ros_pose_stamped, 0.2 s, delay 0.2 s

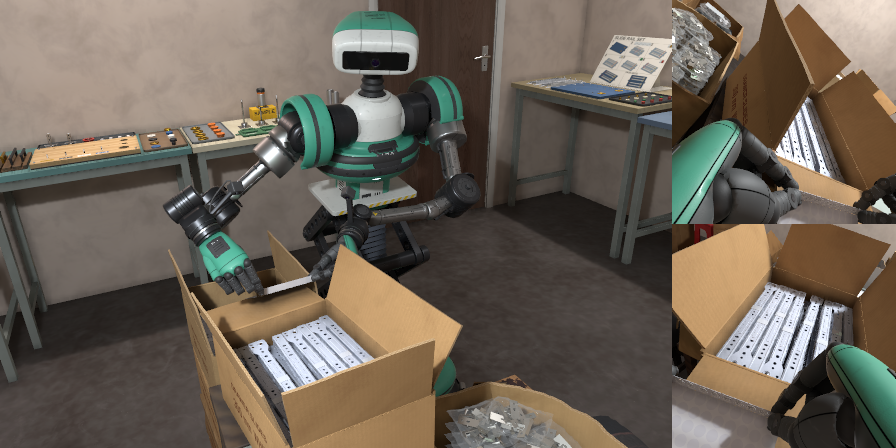R 451 -491 934, 4 40 -91, 100 2 6, 0, tips 16 42 124, 17 53 125, 7 44 67, -10 40 60, -21 40 54. L 446 -362 924, 15 -97 -21, -98 -17 11, 0, tips 17 -43 124, 18 -52 126, 7 -45 63, -10 -43 56, -22 -42 51. Base. Camera 1391 -742 1483, -83 38 -40, 44 90 -5
right_pose: {position: {x: 0.4513, y: -0.4905, z: 0.9345}, orientation: {x: -0.679, y: -0.704, z: -0.165, w: 0.127}}
right_gripper: {position: 0.0000}
right_thumb: {thumb_x: 0.0159, thumb_y: 0.0422, thumb_z: 0.1242}
right_index: {index_x: 0.0168, index_y: 0.0535, index_z: 0.1252}
right_middle: {middle_x: 0.0065, middle_y: 0.0441, middle_z: 0.0670}
right_ring: {ring_x: -0.0098, ring_y: 0.0397, ring_z: 0.0596}
right_little: {little_x: -0.0212, little_y: 0.0397, little_z: 0.0542}
left_pose: {position: {x: 0.4460, y: -0.3618, z: 0.9236}, orientation: {x: 0.618, y: -0.472, z: 0.453, w: 0.436}}
left_gripper: {position: 0.0000}
left_thumb: {thumb_x: 0.0169, thumb_y: -0.0426, thumb_z: 0.1244}
left_index: {index_x: 0.0184, index_y: -0.0522, index_z: 0.1257}
left_middle: {middle_x: 0.0065, middle_y: -0.0447, middle_z: 0.0629}
left_ring: {ring_x: -0.0104, ring_y: -0.0428, ring_z: 0.0557}
left_little: {little_x: -0.0221, little_y: -0.0416, little_z: 0.0507}
base: {forward: 0.0000, left: 0.0000, turn_left: 0.000}

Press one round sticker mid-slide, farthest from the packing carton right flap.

right_pose: {position: {x: 0.4514, y: -0.5013, z: 0.9393}, orientation: {x: -0.679, y: -0.704, z: -0.165, w: 0.126}}
right_gripper: {position: 0.0006}
right_thumb: {thumb_x: 0.0154, thumb_y: 0.0488, thumb_z: 0.1223}
right_index: {index_x: 0.0176, index_y: 0.0474, index_z: 0.1231}
right_middle: {middle_x: 0.0065, middle_y: 0.0441, middle_z: 0.0648}
right_ring: {ring_x: -0.0097, ring_y: 0.0413, ring_z: 0.0578}
right_little: {little_x: -0.0209, little_y: 0.0406, little_z: 0.0528}
left_pose: {position: {x: 0.4466, y: -0.3605, z: 0.9232}, orientation: {x: 0.620, y: -0.471, z: 0.453, w: 0.435}}
left_thumb: {thumb_x: 0.0212, thumb_y: -0.0610, thumb_z: 0.1170}
left_index: {index_x: 0.0197, index_y: -0.0339, index_z: 0.1176}
left_middle: {middle_x: 0.0066, middle_y: -0.0448, middle_z: 0.0629}
left_ring: {ring_x: -0.0107, ring_y: -0.0422, ring_z: 0.0562}
left_little: {little_x: -0.0215, little_y: -0.0417, little_z: 0.0515}
base: {forward: 0.0000, left: -0.0001, turn_left: 0.000}
